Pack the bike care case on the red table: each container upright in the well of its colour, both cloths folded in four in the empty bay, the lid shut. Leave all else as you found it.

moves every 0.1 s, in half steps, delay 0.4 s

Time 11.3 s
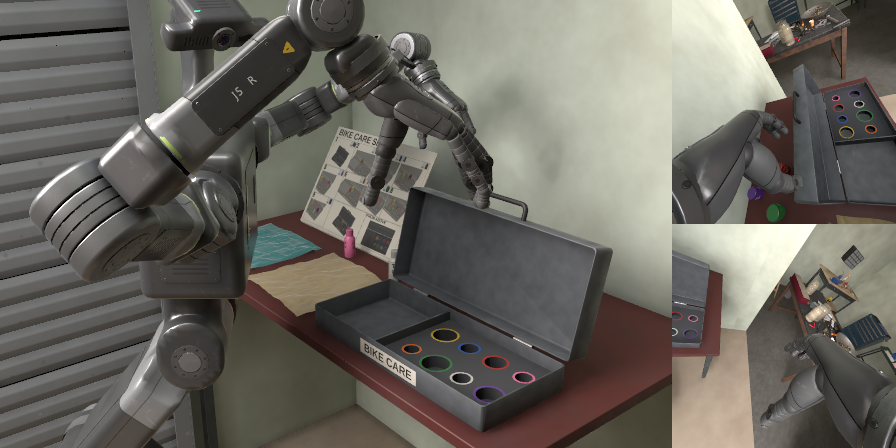C520 R525560446500600500600500503096t515488623i521606624m504606625r487607622l472604602e442558423 L555593633488598482416500555068t515495624i524412626m506411625r490460566l479461560e481585685

L506590510496518504500
L498596496498512502500e492530502
L496596492500508502500
L496584490500506500500
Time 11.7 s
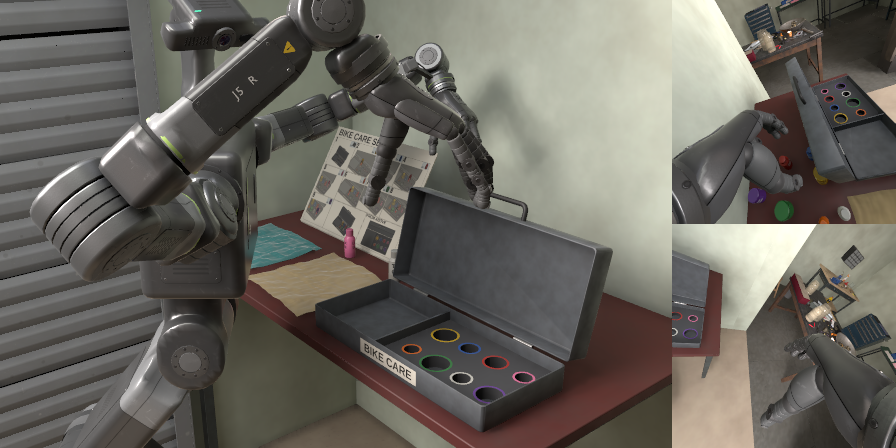C520 R525560446500600500600500503096t515488623i521606624m504606625r487607622l472604602e442558423 L561603650479595478428500570068t515495624i524412626m506411625r490460566l479461560e486588682

L496572488500504500500
L498552492500502500500
L498538494
L500518496
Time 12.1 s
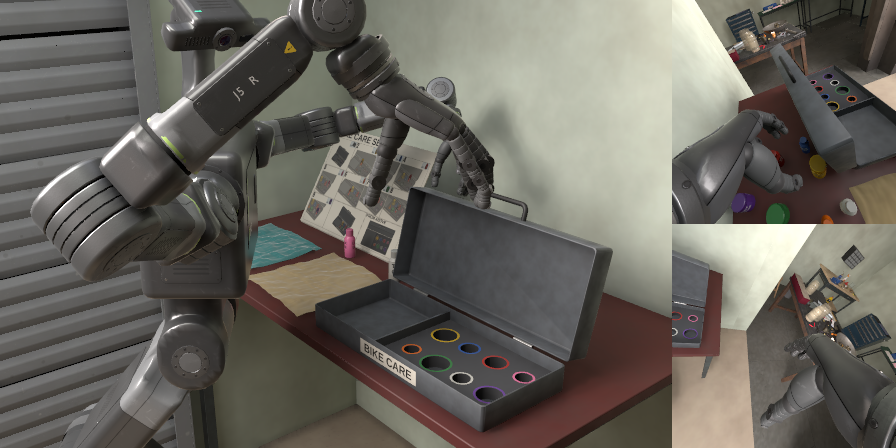C520 R525560446500600500600500503096t515488623i521606624m504606625r487607622l472604602e442558423 L562623650474594478436500577068t515495624i524412626m506411625r490460566l479461560e486595682

hold
L500498500
hold
hold
